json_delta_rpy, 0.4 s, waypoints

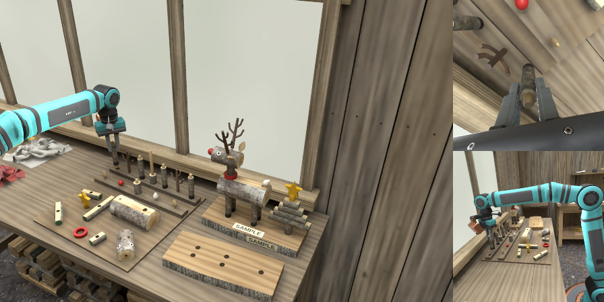R 734 47 144, 0 0 -100, -88 47 0, 21. Base. Camera -161 -1076 930, 73 47 -50, 55 -84 1

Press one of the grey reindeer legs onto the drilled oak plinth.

{"arm": {"position": {"x": -79.2, "y": -135.8, "z": 53.0}, "rotation": {"roll": -0.4, "pitch": 1.8, "yaw": -1.8}, "grip": 0.00}}
